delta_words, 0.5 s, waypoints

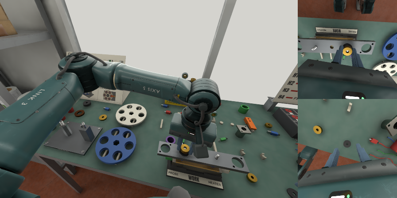R 472 404 132, 0 100 1, 93 0 36, 53. L 117 355 209, 0 100 1, -92 0 39, 26. Base. Camera 482, 0 60 80, 100 0 0

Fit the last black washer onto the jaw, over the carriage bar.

R right 0 L left 1 down 1 cw 64 tipleft 1 open 11 B500500500
